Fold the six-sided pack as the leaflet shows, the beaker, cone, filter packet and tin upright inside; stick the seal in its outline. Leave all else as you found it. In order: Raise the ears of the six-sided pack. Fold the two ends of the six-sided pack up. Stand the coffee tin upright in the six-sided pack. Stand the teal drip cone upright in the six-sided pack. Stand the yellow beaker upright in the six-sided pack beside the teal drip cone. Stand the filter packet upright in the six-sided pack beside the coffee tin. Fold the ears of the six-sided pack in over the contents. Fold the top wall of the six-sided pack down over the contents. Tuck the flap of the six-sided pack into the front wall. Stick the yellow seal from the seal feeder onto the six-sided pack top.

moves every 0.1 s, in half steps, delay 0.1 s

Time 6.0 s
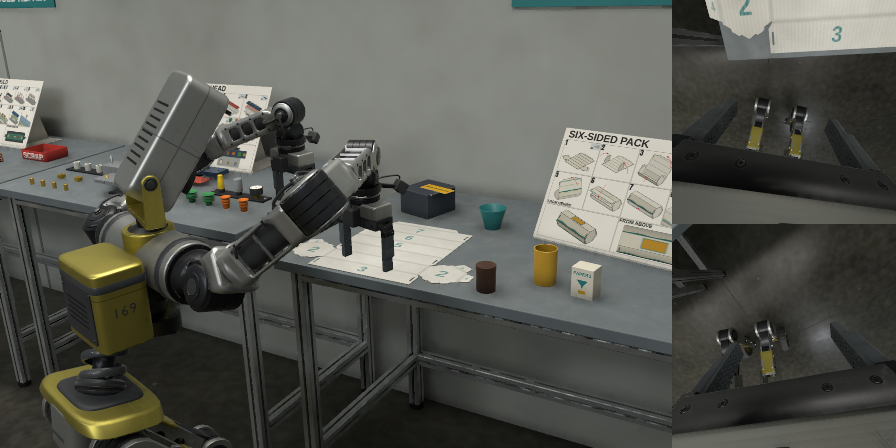C519 R506647612500600500565500424110e487592542 L466639688500600500565500424110e405611713

hold
R500496500 L500496500
R500488500e500488500 L500488500e500488500
R500478500e500476500 L500478500e500476500
R500468500e500466500 L500468500e500466500
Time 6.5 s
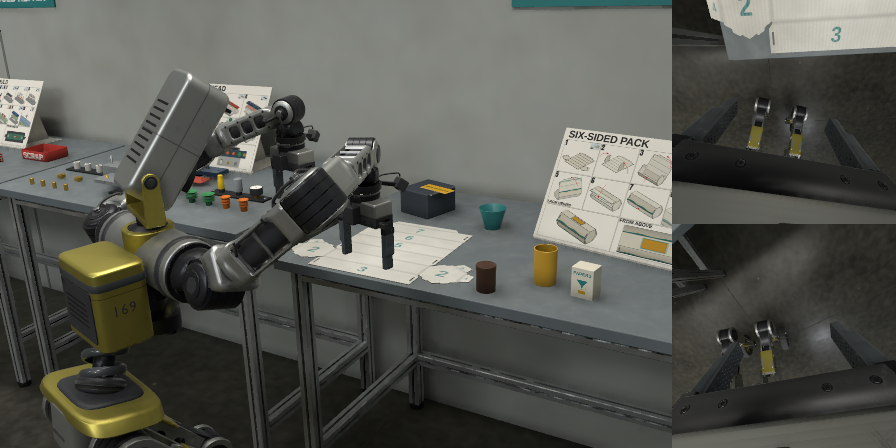C519 R506645612500600500565500424110e487591542 L466637688500600500565500424110e405610713

R500460500e500462500 L500460500e500460500
R500450500e498456500 L500448500e502454498
R500450500e498456500 L500450500e502454498
R500452500e498456500 L500454500e502456498
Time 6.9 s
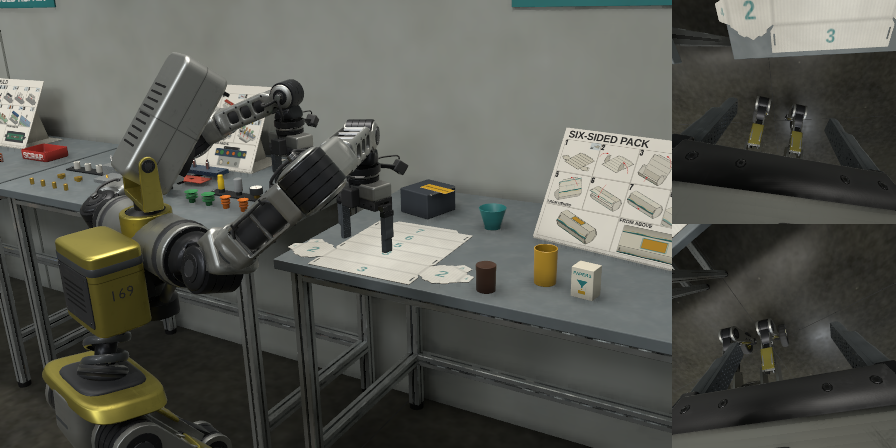C519 R506635612500600500565500424110e486582542 L466627688500600500565500424110e405601713

R500456500e500458500 L500458500e500458500
R500458500e500458500 L500458500e500458500
R500462500e500460500 L500462500e500460500
R500464500e500462500 L500464500e500462502
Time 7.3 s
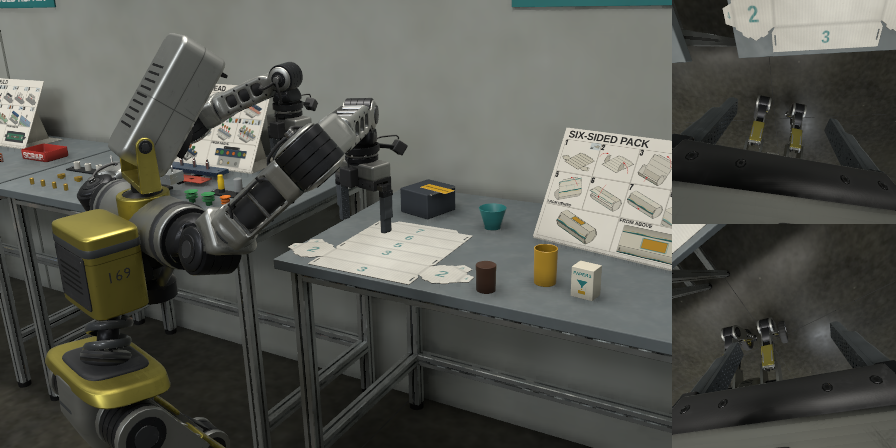C519 R506626612500600500565500424110e486573543 L466618688500600500565500424110e405592712

R500462500e500460500 L500460500e500460500
R500462500e500460500 L500460500e500460500
R500460500e500460500 L500460500e500460500
R500458500e500460500 L500460500e500460500
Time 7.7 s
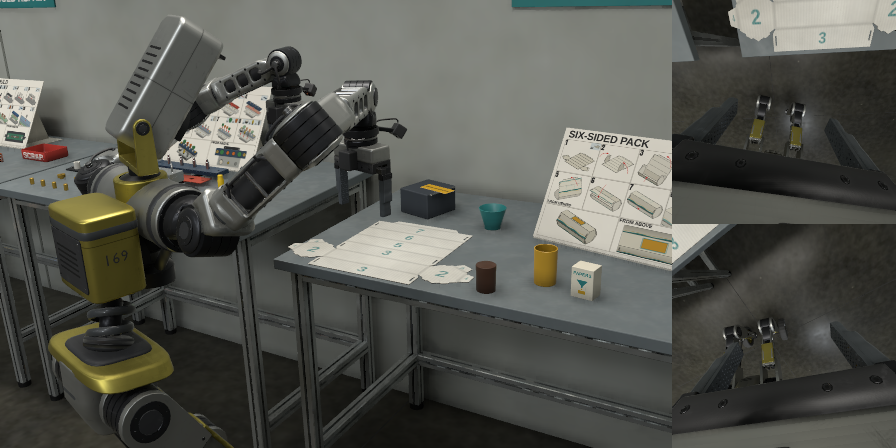C519 R506618612500600500565500424110e486564543 L466609688500600500565500424110e405583712

R500460500e500460500 L500462500e500462502
R500460500e500460500 L500460500e500460500
R500462500e500460500 L500460500e500460500
R500460500e500460500 L500460500e500460500
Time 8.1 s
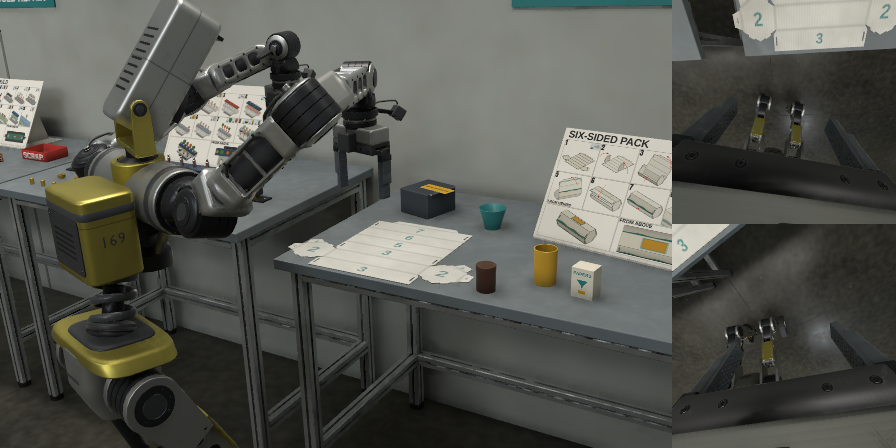C519 R506609612500600500565500424110e486556543 L466601688500600500565500424110e405575712

R500460500e500460500 L500460500e500460500
R500460500e500460500 L500460500e500460500
R500464500e502460500 L500464500e500462502
R500472500e504462499 L500472500e499464504
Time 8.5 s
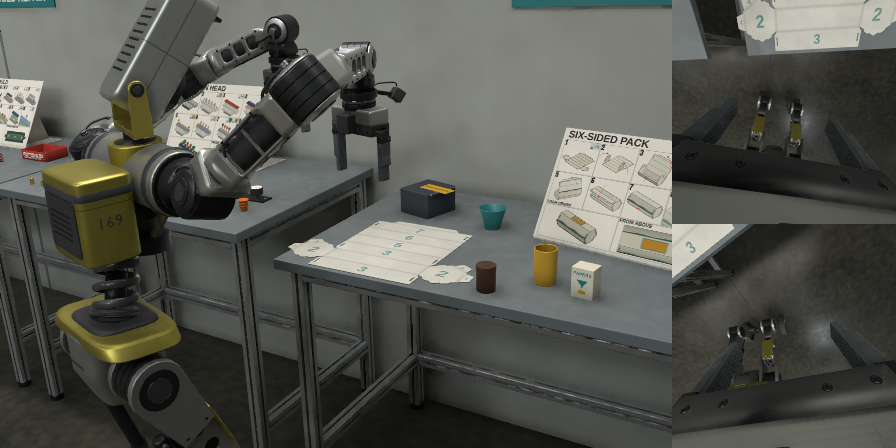C519 R506600612500600500565500424110e486547543 L466592688500600500565500424110e405566712

R500482500e502474500 L500482500e499474504
R500492500 L500492500
hold
hold
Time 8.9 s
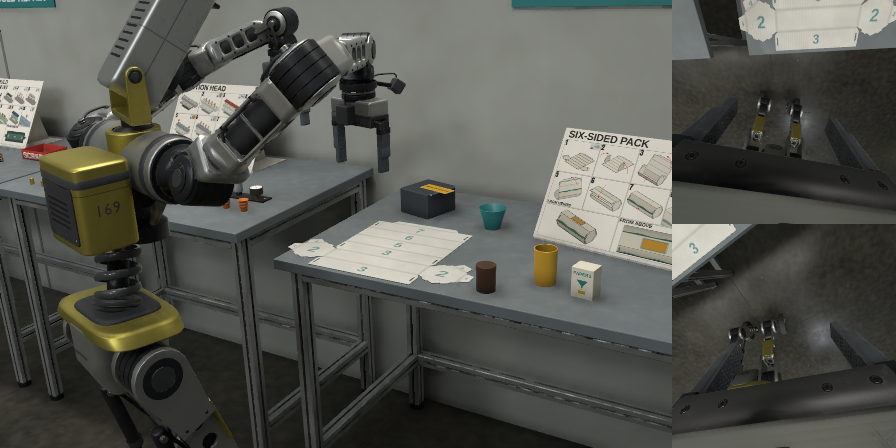C519 R506597612500600500565500424110e487541542 L466589688500600500565500424110e405561713

hold
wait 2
L502500498
L503500494496498499500
L504502487491494495500
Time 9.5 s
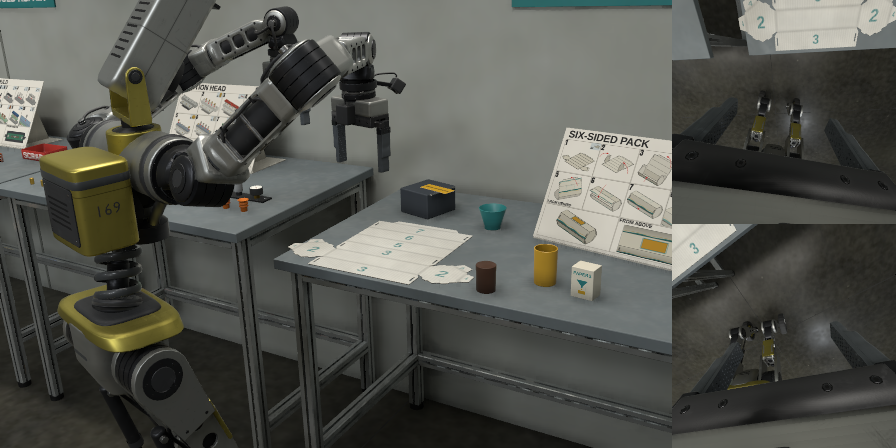C519 R506597612500600500565500424110e487542542 L467589687500600500565500424110e405561713

L507504479485492494500e495504507
L510506470481490494500e497502504
L513504464477486493500e495506507
L514502456471484492500e491508509
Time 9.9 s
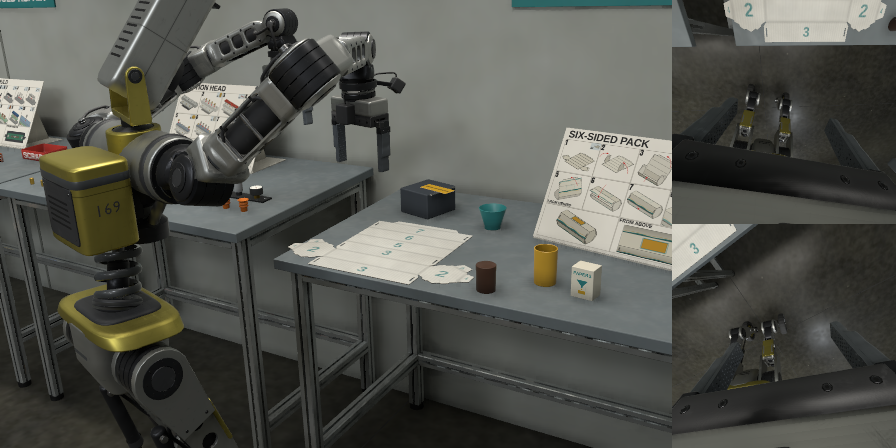C519 R506597612500600500565500424110e487541542 L468590683504599490569490429110e404562714

L516498450464480490500e489510511
L519492443461476491500e489512511
L518484437455472494500e489512511
L518476433447470499500e488514514
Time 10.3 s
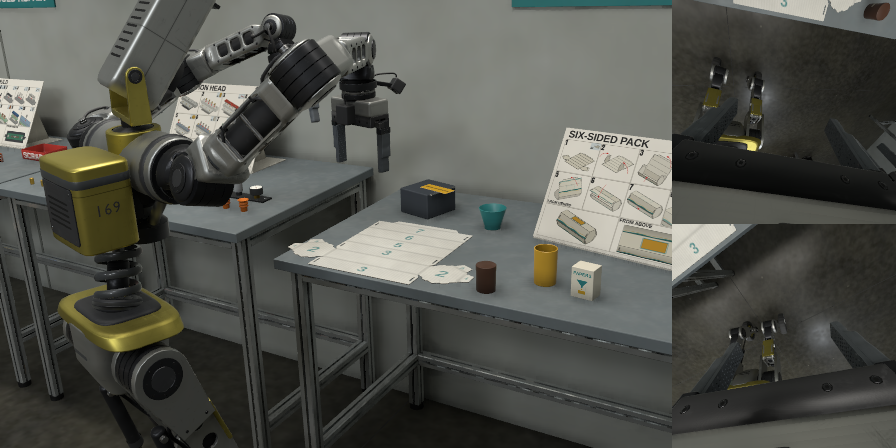C519 R506597612500600500565500424110e487542542 L472589672513594467578470445110e402564716

L518466433442466502500e488516514
L520454435436462506500e486516514
L520444439431460511500e486516514
L520432449426460518500e482520516
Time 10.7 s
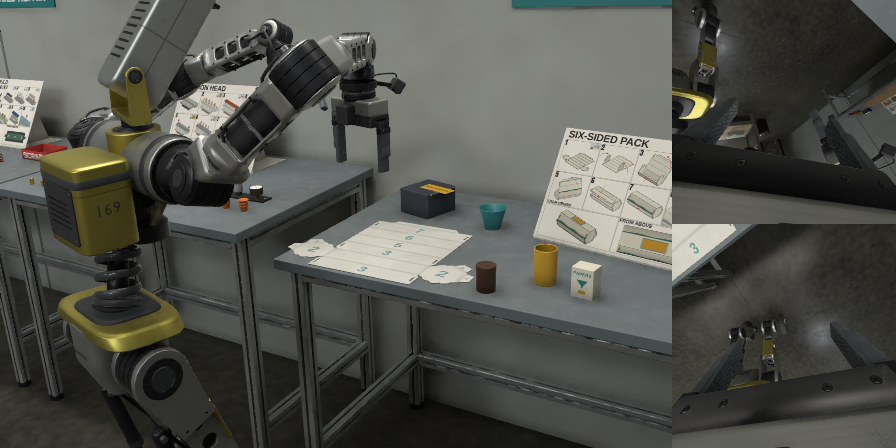C519 R506597612500600500565500424110e487542542 L476582658525573437588455483110e399567719

L521424461420458524500e480522517
L525416475415456529500e478522517
L527414492412458536500e476524517
L530414514407458542500e480522515
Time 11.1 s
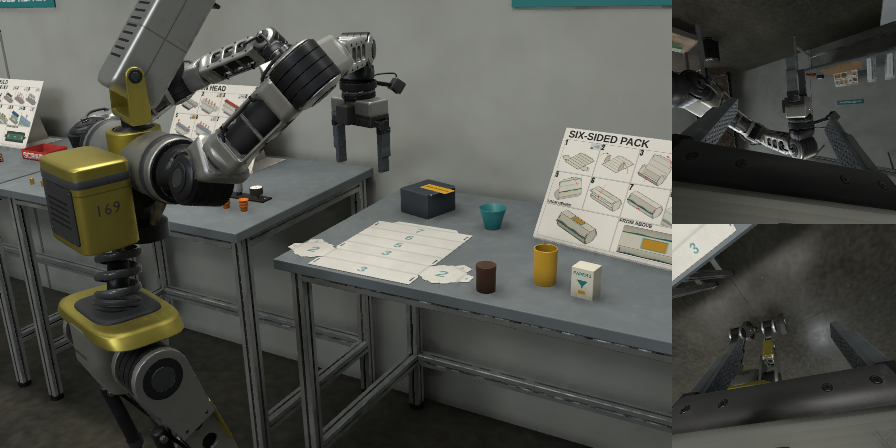C519 R506597612500600500565500424110e487541542 L480566649540534415591477533110e396571722

L535420534403460547500e476524515
L539430553400462551500e474526516
L542446573396464554500e477524513
L542466589394466556500
